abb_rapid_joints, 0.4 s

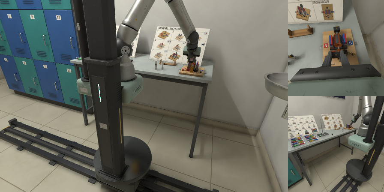R joints 37 27 -14 119 -95 -35 -120, 472 -332 866, 65 -1 -76, -2 -100 -1, 27. Torso joints 433. Base. Camera -733 -447 1141, 83 33 -44, 38 -92 2
MoveAbsJ [37.4,26.5,-13.6,119.1,-95.4,-34.7,-120.1], vmax, fine, tool0;
g_MoveTo 26.6;
Set_torso [433.3];
Set_base [0.0,0.0,0.0];

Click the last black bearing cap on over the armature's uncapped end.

MoveAbsJ [39.0,28.5,-14.1,117.9,-95.9,-36.8,-122.0], vmax, fine, tool0;
g_MoveTo 0.6;
Set_base [0.0,0.2,0.0];
